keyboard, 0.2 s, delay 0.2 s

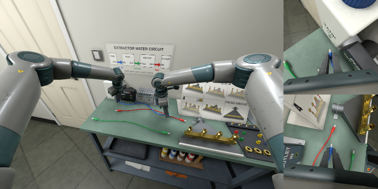R 169 475 444, 30 95 -3, -15 1 -99, 14. L -197 480 604, -18 95 24, 64 -7 76, 14. Camera 523, 0 57 82, 100 0 0

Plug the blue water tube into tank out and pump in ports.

R> a25 r4 w17 q11 x14 L> a9 r6 s2 e8 x14
